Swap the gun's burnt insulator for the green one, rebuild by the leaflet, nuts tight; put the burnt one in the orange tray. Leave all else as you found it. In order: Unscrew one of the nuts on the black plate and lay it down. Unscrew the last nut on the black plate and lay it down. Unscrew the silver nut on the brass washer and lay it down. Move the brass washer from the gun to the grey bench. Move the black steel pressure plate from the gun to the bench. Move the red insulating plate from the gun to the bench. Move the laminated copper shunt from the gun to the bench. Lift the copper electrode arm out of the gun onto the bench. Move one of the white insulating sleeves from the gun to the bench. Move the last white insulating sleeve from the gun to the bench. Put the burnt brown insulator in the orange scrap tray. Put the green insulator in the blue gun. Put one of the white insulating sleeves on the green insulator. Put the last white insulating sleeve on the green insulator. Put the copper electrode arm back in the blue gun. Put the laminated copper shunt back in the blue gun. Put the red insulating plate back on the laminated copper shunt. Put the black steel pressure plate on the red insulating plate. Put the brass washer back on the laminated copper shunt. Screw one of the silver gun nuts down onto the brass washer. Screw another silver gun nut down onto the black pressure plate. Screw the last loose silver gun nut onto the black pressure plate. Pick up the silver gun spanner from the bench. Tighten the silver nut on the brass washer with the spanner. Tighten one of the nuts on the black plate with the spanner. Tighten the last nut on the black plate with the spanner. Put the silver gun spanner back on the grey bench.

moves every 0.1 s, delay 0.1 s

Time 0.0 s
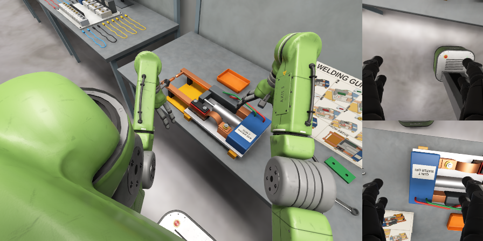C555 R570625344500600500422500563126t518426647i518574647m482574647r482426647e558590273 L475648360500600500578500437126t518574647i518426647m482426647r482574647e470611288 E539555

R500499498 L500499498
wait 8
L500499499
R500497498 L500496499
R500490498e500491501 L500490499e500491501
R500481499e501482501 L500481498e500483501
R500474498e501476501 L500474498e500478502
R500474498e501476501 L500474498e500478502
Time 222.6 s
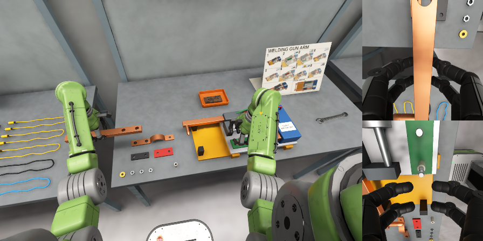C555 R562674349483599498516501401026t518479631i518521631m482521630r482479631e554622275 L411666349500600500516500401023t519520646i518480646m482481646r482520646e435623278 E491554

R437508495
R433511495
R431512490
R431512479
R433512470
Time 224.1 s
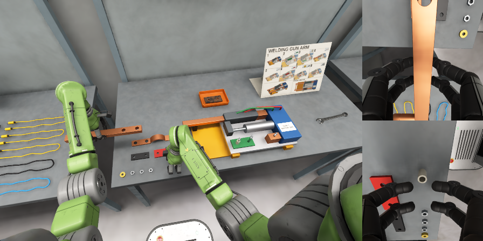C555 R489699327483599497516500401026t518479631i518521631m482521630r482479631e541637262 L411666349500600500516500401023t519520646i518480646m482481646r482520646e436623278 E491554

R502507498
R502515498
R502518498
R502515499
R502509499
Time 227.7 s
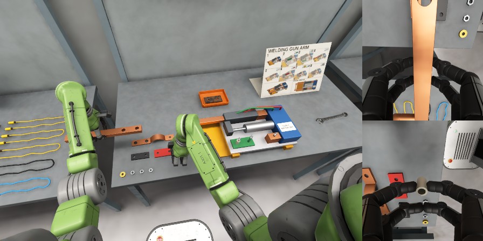C555 R498682330482598498516501401010t519486630i518512631m482507628r482494628e542634262 L411666349500600500516500401023t519520646i518480646m482481646r482520646e436623278 E491554

R564484536t500507496i500489494m500495497r500505497
R568488535
R571489528
R574488515
R573489504
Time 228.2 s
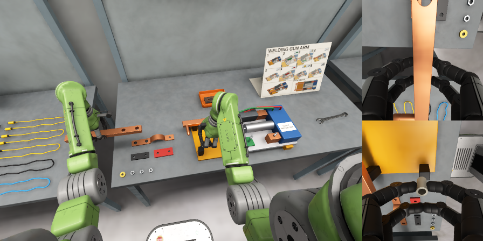C555 R534674346482598497516500401010t519486630i518512631m482506628r482494628e547626271 L411666349500600500516500401023t519520646i518480646m482481646r482520646e435623277 E491554

R572491498
R569492498
R568493505
R566495512
R557498514
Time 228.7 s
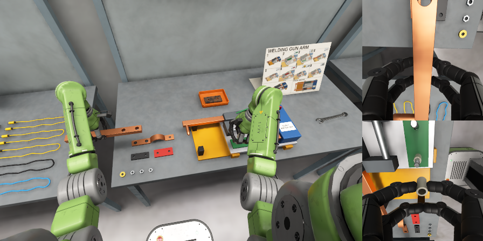C555 R565670348482598497516500401010t519486630i518512631m482506628r482494628e554622275 L411666349500600500516500401023t519520646i518480646m482481646r482520646e435623278 E491554

R545502511
R527509505
R513513500
R504510497
hold
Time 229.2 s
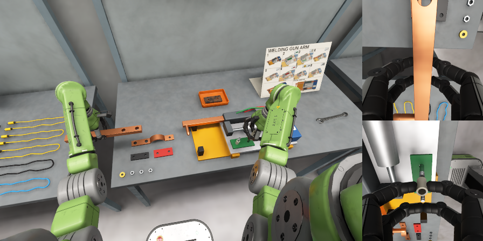C555 R580674352482598497516500401010t519486630i518512631m482506628r482494628e562620283 L411666349500600500516500401023t519520646i518480646m482481646r482520646e435623278 E491554

hold
hold
hold
R501499499
R501500499
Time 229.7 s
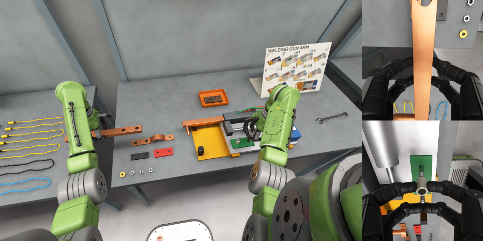C555 R581675352483599497516500401010t519486630i518512631m482506628r482494628e562621282 L411666349500600500516500401023t519520646i518480646m482481646r482520646e435623278 E491554

R500503498
R500505498
R500506498
R501504498
R501502498
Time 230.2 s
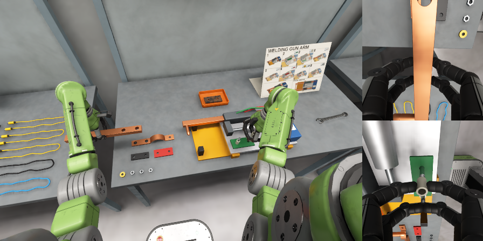C555 R580677352483598497516500401010t519487630i518512631m482506628r482494628e562622283 L411666349500600500516500401023t519520646i518480646m482481646r482520646e435623278 E491554

hold
hold
hold
hold
R501504498
R501509498
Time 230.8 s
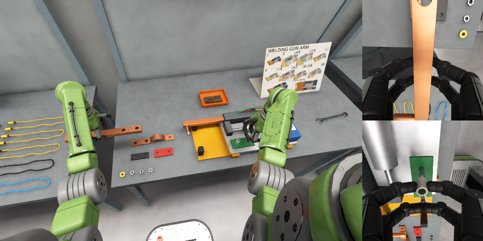C555 R580677352483599497516500401010t519487630i518512631m482506628r482494628e562622283 L411666349500600500516500401023t519520646i518480646m482481646r482520646e435623278 E491554

R501514498
R501516498
R501517498
R501516498t500506497i501488493
R501515498
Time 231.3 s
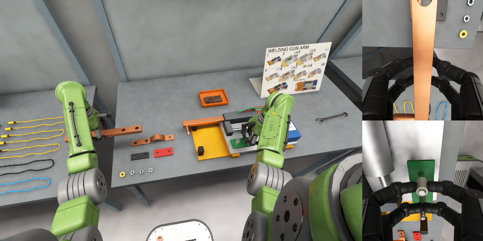C555 R581684352483598497516500401010t519487630i518512631m482506628r482494628e562625283 L411666349500600500516500401023t519520646i518480646m482481646r482520646e435623278 E491554

R500514498t500505498i501491495m500496498r500504498
R501508498t500502499i500497498m500499499r500501499
Rt500499500i500501500m500501500r500499500
R501500498i500501500
Rt500498500i500502500m500502500r500498500
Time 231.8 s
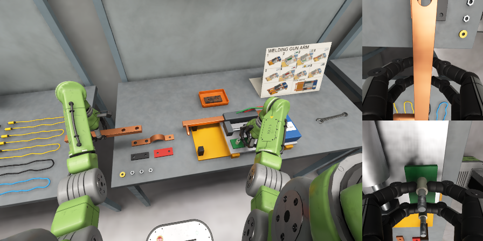C555 R581690352483599497516500401013t519485630i518514631m482508628r482493628e561627282 L411666349500600500516500401023t519520646i518480646m482481646r482520646e435623278 E491554

Rt500498500i500502500m500503500r500497500
Rt500494500i500506500m500508501r500492501
Rt500494500i500507500m500511502r500489502
Rt500496500i500505500r500490502
Rt500499500m500506501
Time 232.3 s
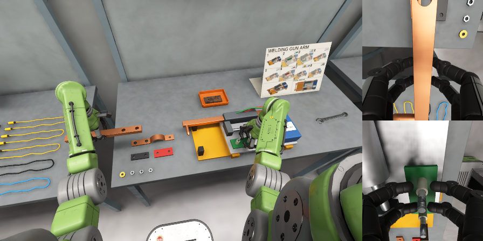C555 R580690352483599497516500401026t519479630i518520631m482518629r482483630e561627282 L411666349500600500516500401023t519520646i518480646m482481646r482520646e435623278 E491554

Rm500503501
hold
Rr500499500
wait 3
R501487498 L515493497
R501474498 L531493495
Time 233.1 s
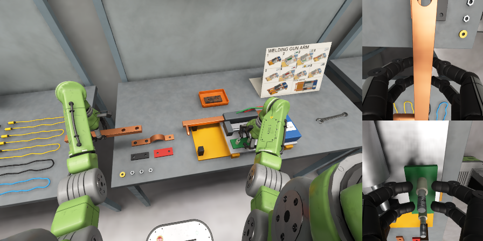C555 R580690352483598497516500401027t519479630i518521631m482520630r482479630e561627282 L411666349500600500516500401023t519520646i518480646m482480646r482520646e435623278 E491554

R502461499 L550493493
R506458499t500498500i500503500m500503500r500497500 L560493491e523505490
R522462502500500497500t500492501i500508500m500509500r500491500 L568493491
R540472504500500494500t500492501i500508500m500509500 L569494491
R552481507501500491500i500506500 L568494492
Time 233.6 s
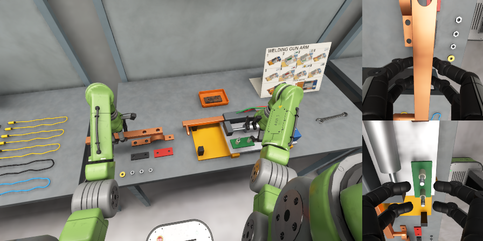C555 R588671354487599498516500401039t519472631i518527631m482527630r482473630e564619285 L441665346499600500516500401023t519520646i518480646m482481646r482520646e447625271 E491554

R557486508502500490500t500498500 L568494492
R548490506501500491500t500499499 L567494491
R535493504501499493500 L567494491
R518495501 L567494491
R506497499501500498500 L566493492e523496507
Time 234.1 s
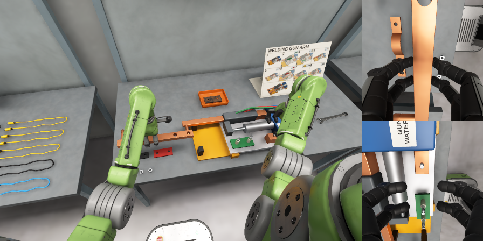C555 R609667357499600499517500401044t519470630i518530631m482530630r482471630e571614291 L475665342499600500516500401023t519520646i518480646m482481646r482520646e457622269 E491554

L567493494e526496511
Re499492500 L567493497e528494515
L567493501e531488519
L566493504e533484520
L566495506e536480521
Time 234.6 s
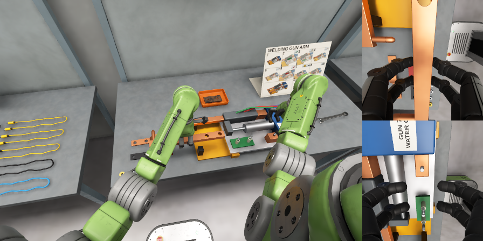C555 R609666357500600500516500401044t519470630i518530631m482530630r482470630e570612291 L510664341499600499516499401023t519520646i518480646m482481646r482520646e473618276 E491554

L565493508
L563493509
L559493509
L545495507
L530499504
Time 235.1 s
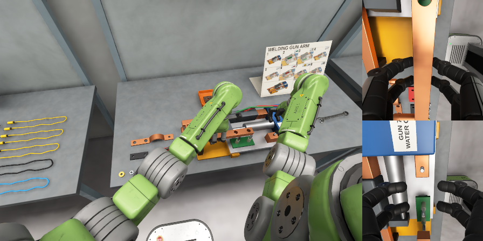C555 R609666357500600500516500401044t519470630i518530631m482530630r482470630e570612290 L540665346499600499516499401023t519520646i518480646m482481646r482520646e491605286 E491554

L514505502
L504507500
L498503499
hold
hold
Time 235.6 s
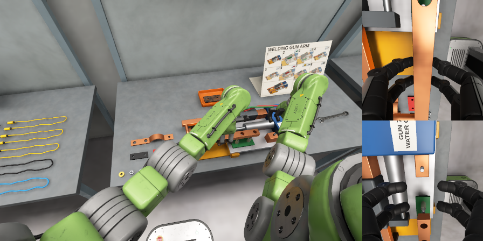C555 R609665357500600500516500401044t519470630i518530631m482530630r482470630e570612290 L544670346499600500516500401023t519520646i518480646m482481646r482520646e494604287 E491554

hold
hold
hold
R498498497
R496497497
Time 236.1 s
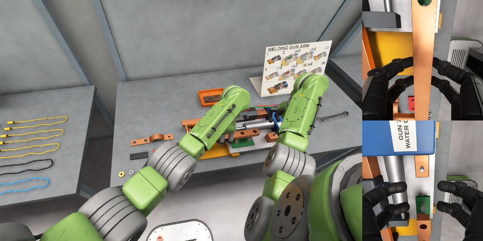C555 R609666357500600500516500401044t519470630i518530631m482530630r482470630e570612290 L544670347500600500516500401023t519520646i518480646m482481646r482520646e494604287 E491554

hold
hold
hold
L499496499
L499499499
L499502499
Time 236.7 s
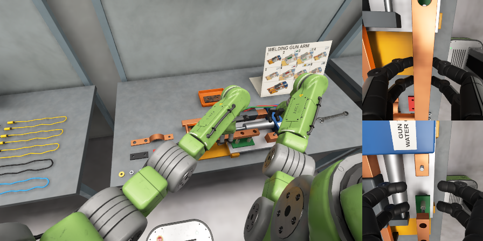C555 R608665357500600500516500401044t519470630i518530631m482530630r482470630e569612290 L544670347500600500516500401023t519520646i518480646m482481646r482520646e494605288 E491554

L499503499
L498505498
L498505497
L498506498
L499504498
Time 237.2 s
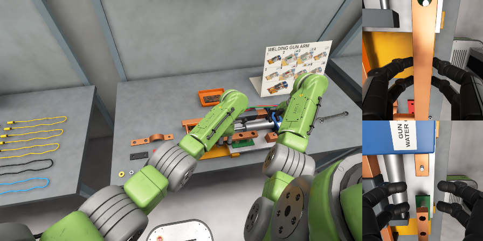C555 R608665357500600500516500401044t519470630i518530631m482530630r482470630e569612290 L544676347499600500516500401023t519520646i518480646m482481646r482520646e494606288 E491554

L499501498
hold
hold
hold
hold
hold
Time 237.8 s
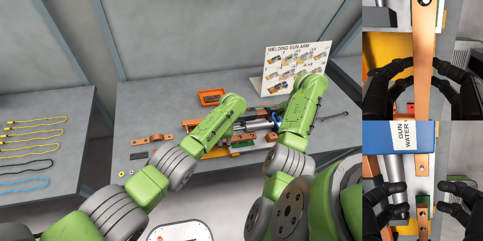C555 R608665357500600500516500401044t519470630i518530631m482530630r482470630e569612290 L544679347500600500516500401023t519520646i518480646m482481646r482520646e494606288 E491554

L498493497
L497493497
hold
hold
hold
L499497498500501500500
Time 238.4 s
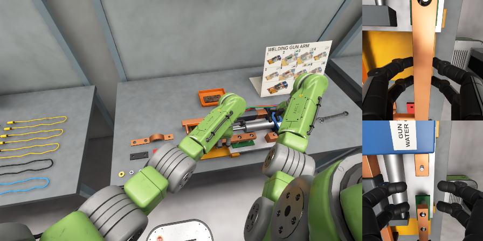C555 R608665357500600500516500401044t519470630i518530631m482530630r482470630e569612290 L544679347500600500516500401023t519520646i518480646m482481646r482520646e494607288 E491554

L499499498
L498498498
hold
L498493499
L499493499
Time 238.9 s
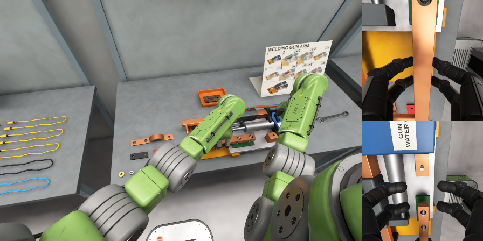C555 R608665357500600500516500401044t519470630i518530631m482530630r482470630e569612290 L544680347499600499515500401023t519520646i518480646m482481646r482520646e494607288 E491554

L500493499
L501493498
L500494496
hold
L498495497
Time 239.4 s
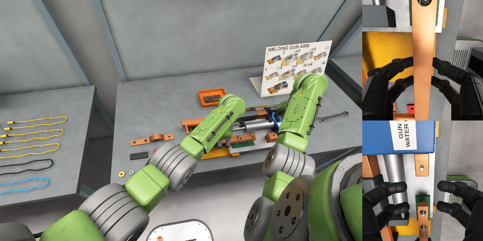C555 R608665357500600500516500401044t519470630i518530631m482530630r482470630e569612290 L544681346499600499515500401023t519520646i518480646m482481646r482520646e494607288 E491554

L498494499
L498495499
hold
hold
hold
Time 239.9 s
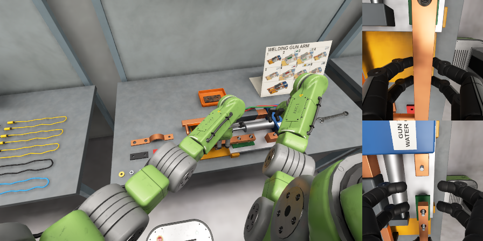C555 R608665357500600500516500401044t519470630i518530631m482530630r482470630e569612290 L544681347499600499515500401023t519520646i518480646m482481646r482520646e494607288 E491554

L499497498
L499501498
L498504498
L498504498
L499500499
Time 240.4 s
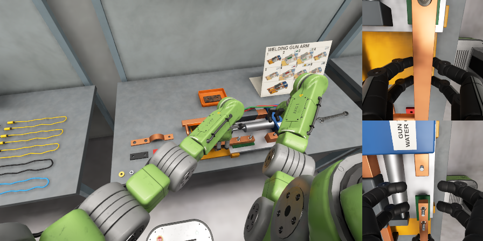C555 R608665357500600500516500401044t519470630i518530631m482530630r482470630e569612290 L543685347499600499515499401023t519520646i518480646m482481646r482520646e494607289 E491554

L500497498
L499496498
L499502498t500479491i500530485m500530485r500470485
Lt500493497i500511496m500511496r500489496
Lt500501500i500499500m500499500r500500501
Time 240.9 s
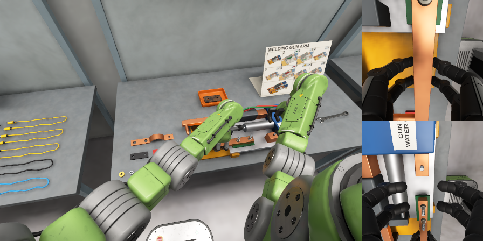C555 R608665357500600500516500401044t519470630i518530631m482530630r482470630e570612290 L544687347500600500515500401023t519520646i518480646m482480646r482520646e495607289 E491554

Lt500501500i500499500m500499500r500501500
Lt500501500i500499500m500499500r500501500
Lt500502500i500499500m500499500r500501499
Lt500505500i500494500m500494500r500505500
Lt500508500i500491500m500491500r500509500
